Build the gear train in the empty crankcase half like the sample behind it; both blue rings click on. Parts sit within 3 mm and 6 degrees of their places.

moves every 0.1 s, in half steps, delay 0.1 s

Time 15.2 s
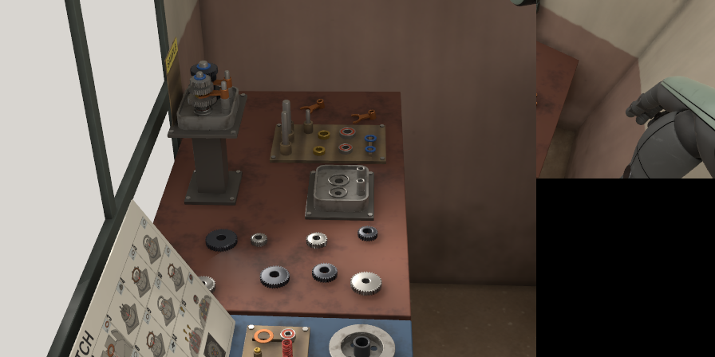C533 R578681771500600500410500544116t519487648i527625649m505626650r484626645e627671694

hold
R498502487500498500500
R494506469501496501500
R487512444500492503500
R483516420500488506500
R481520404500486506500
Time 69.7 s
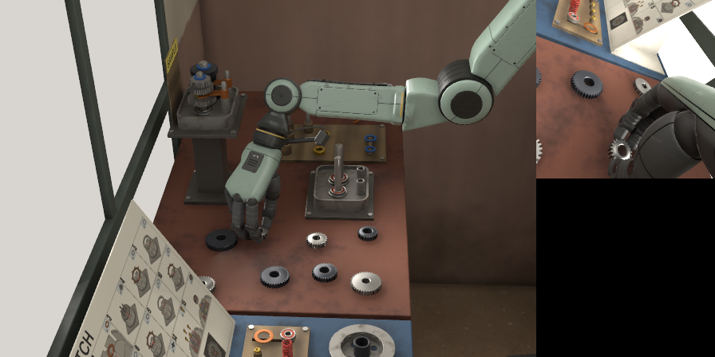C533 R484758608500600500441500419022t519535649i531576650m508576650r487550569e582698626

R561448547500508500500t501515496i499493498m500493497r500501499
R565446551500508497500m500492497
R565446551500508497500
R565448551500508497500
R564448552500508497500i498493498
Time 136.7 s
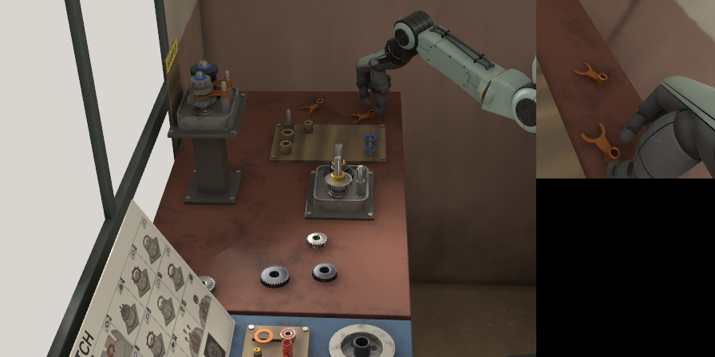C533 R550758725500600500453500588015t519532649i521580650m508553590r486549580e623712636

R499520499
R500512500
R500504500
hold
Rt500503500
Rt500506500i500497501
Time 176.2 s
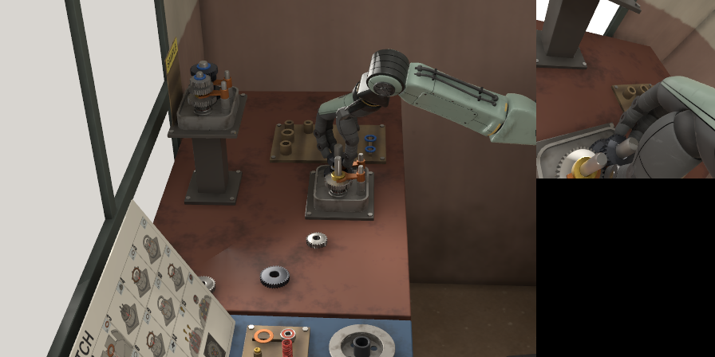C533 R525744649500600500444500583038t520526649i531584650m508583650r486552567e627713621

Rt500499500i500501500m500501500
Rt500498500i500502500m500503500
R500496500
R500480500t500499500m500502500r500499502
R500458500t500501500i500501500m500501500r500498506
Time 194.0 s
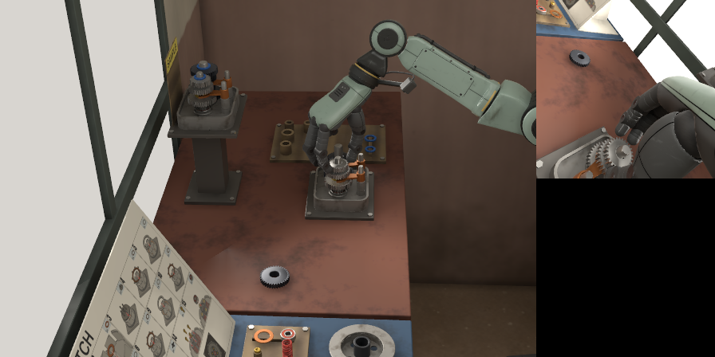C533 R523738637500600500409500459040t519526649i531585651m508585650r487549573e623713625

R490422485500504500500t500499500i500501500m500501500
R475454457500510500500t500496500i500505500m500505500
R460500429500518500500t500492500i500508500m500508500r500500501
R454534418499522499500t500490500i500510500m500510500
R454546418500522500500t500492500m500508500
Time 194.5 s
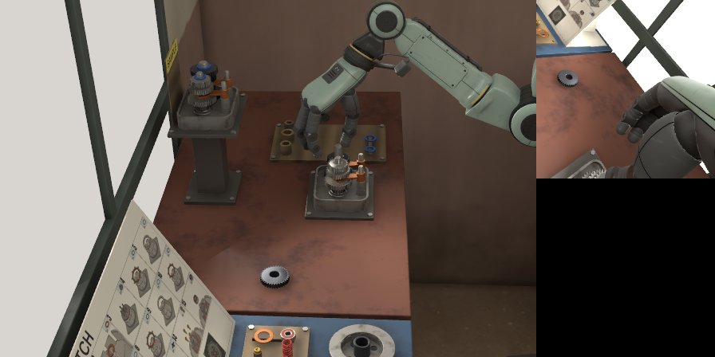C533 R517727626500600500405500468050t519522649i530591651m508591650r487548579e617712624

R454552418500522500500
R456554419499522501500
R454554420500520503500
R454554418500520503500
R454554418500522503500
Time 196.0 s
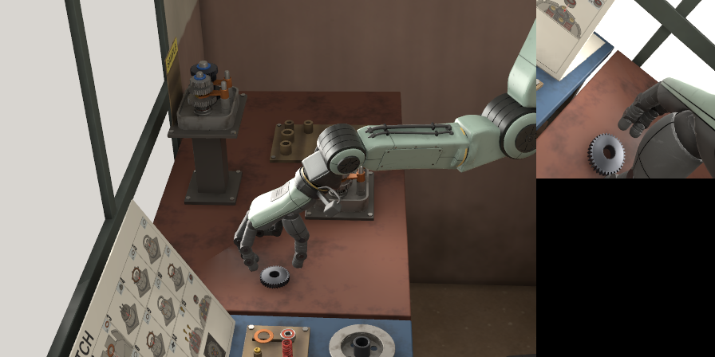C533 R491757580500600500400500510062t519516649i531596651m508597650r487548580e602707609

R494526486
R496528490
R500522497
R503514500
hold
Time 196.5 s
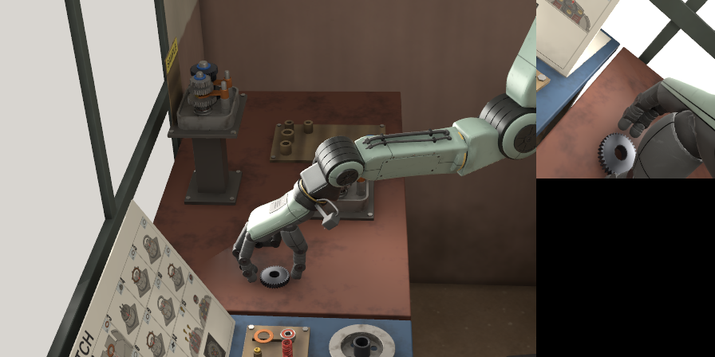C533 R490762578500600500400500510062t519516649i531596651m508597650r487548580e602707608

hold
Rt500504500i500498500m500498500
Rt500508500i500495500m500495500
Rm500495500
Ri500494500m500494500
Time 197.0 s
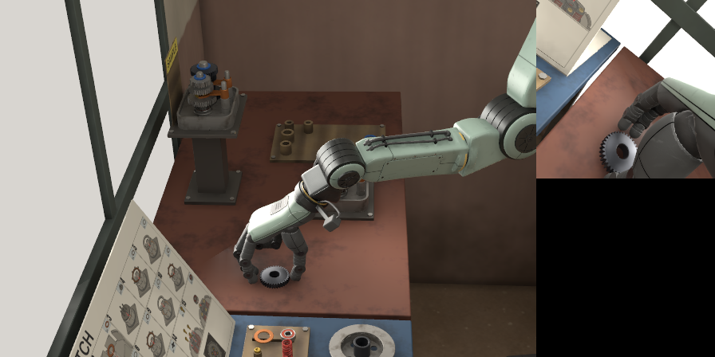C533 R490763578500600500400500510057t519519649i531595651m508595650r487548580e602707608

Rt500504500i500493500m500494500
Rt500499500i500493500m500494500
Ri500492500m500494500
Rt501504499i500496499m500498499
Rt501513498i500496498m500498498r500500497
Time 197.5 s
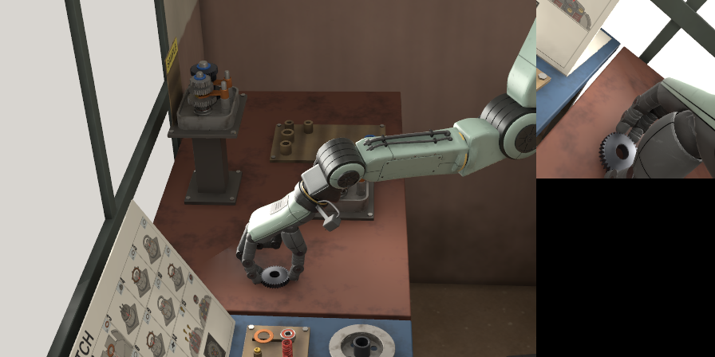C533 R490762578500600500400500510048t519520649i531586651m508586650r487548580e602707608

Rt502519497i499494498m500496498r500500496
Ri499492498m499494498
Rr500500497
Rt501516497i499491498r500500497
Rr500500497
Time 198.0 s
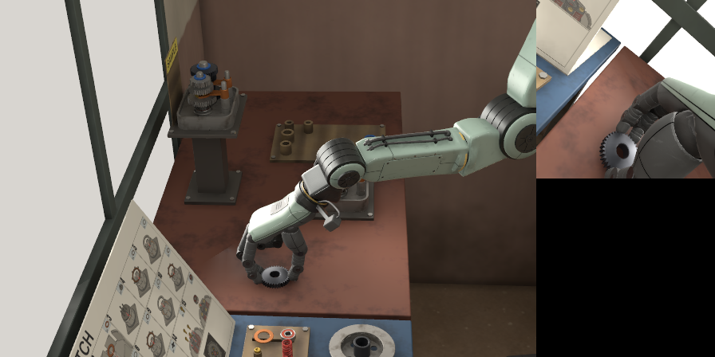C533 R490763578500600500400500510045t519523649i531587650m508587649r487548575e602707608

Rr500501497
R499498501r500501497
R500482506
R505464515500504500500r500501497
R518454542500510500500
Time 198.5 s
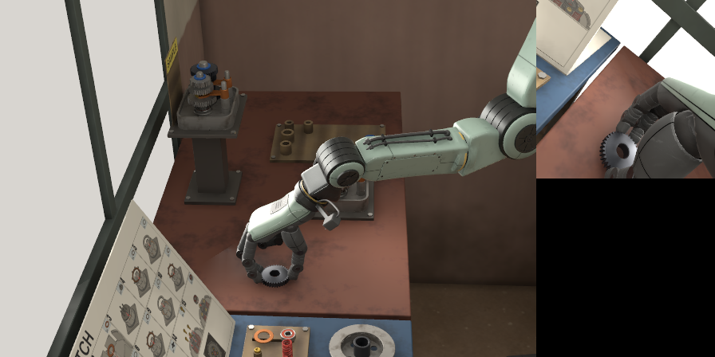C533 R490760579500600500401500510045t519524649i531587650m508587649r487549570e602707609

R531452571500514500500
R539454587500516500500i499491499r500502499
R540454591500518500500
R539456592500520500500
R539456592501520499500
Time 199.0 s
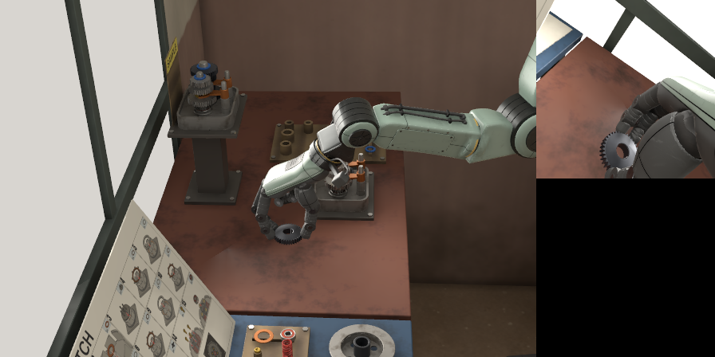C533 R499748599499600499403500525045t519524649i531587650m508587649r487552568e613711616

R539456592501518499500
R539454592501518499500
R539454592501520499500
R540456594501520499500
R539456592501518499500
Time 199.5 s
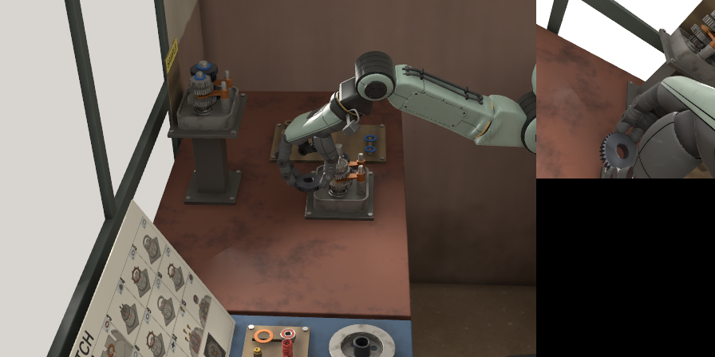C533 R510736624499600499409500542045t519524649i531587650m508587649r487552568e619712620

R539454592501518499500
R539456590501518499500
R535460583501518499500
R526470563503514500500
R518478542503510500500
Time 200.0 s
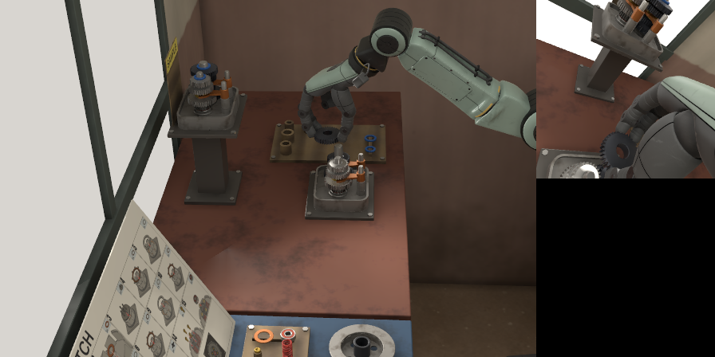C533 R520724648499600499417500556044t519524648i531587650m508587649r487552568e621712623

R509490520
R502496507
hold
hold
R507516493500500497500
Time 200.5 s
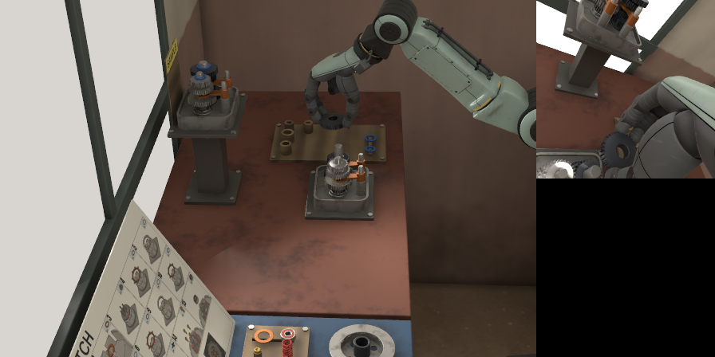C533 R522723652499600500419499558044t519524648i531587650m508587649r487552568e620712624

R511534486
R512546484t500516497m501494499
R511546488
R507542493
R501536499
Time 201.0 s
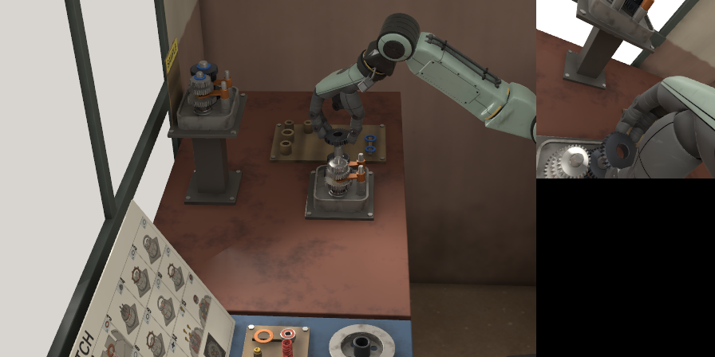C533 R525733649501600500419500558045t518524648i531587650m508588650r487552568e628713622

R501530501
R501526501t501512498i499493498m500495498
R501518499t500504500i499498500m500498500
Rt500499500i500501500m500501500
R500500500
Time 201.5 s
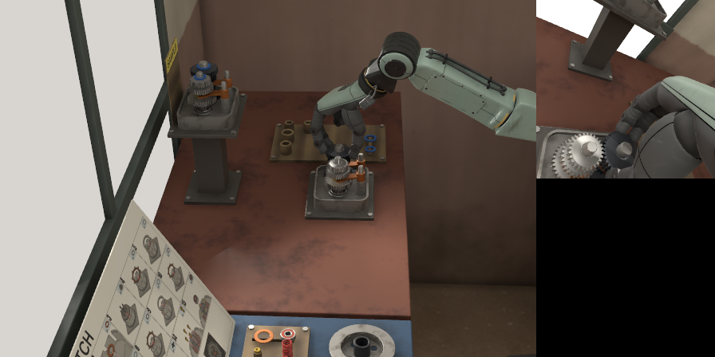C533 R525740649501600500419501558045t518523649i531587650m509588650r487552568e631714621

Ri500501500m500501500
Rt500499500i500501500m500501500
Rt500498500i500503500m500503500
R500498500t500497500
R500488500t500499500i500503500r500499502
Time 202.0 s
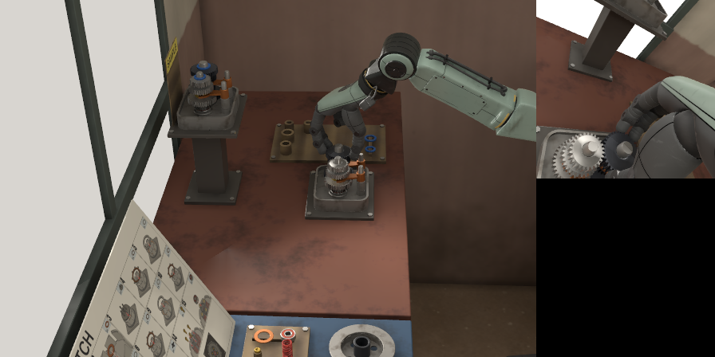C533 R525740649501600500419500558051t518521649i531591650m509591650r487552568e631714621

R500476500t501500500i500501500r500497507
R500472500t501501500i499500500r500497508
R500476500r500498508
R500486500
Rr500500503
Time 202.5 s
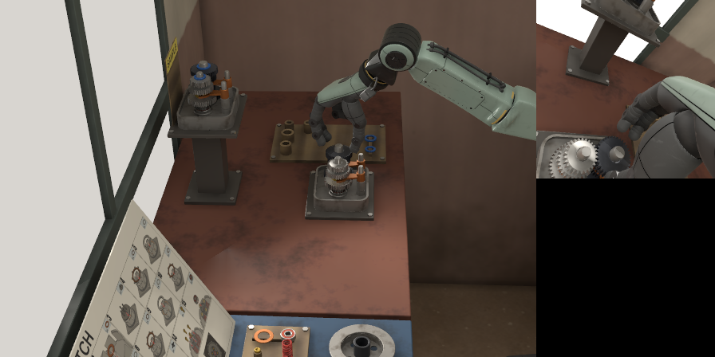C533 R525735649500600500419500558053t519520649i531592650m509592650r487549576e629713622

hold
Rr500500501
hold
Rt500496501i499505501m499494497
Rt500486502i496516502m498476485
Rt500475500i494524500m498467466
Rt501473498i493525497m500470451
